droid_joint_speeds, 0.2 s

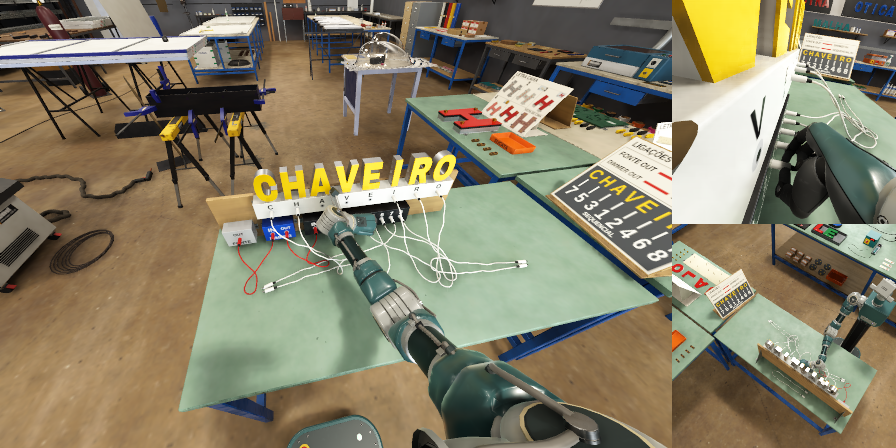R joints 39 5 -23 58 -36 -88 122, 690 -240 48, 48 -20 -86, -13 -98 16, 0, tips 15 36 106, 18 57 109, 6 45 63, -10 43 56, -22 42 51. Torso joints 763. Base. Head -11 46. Camera 130 -18 666, 68 -14 -72, -20 -98 0

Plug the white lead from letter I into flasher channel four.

[0.06, -0.02, 0.00, -0.11, 0.00, 0.04, 0.02, 1.00, 0.000, 0.000, 0.000, 0.000, 0.000, 0.000, 0.000, 0.000, 0.000, 0.000, 0.000, 0.000, 0.000, 0.000, 0.000, 0.000, 0.000, 0.000, 0.00, 0.00, 0.00]
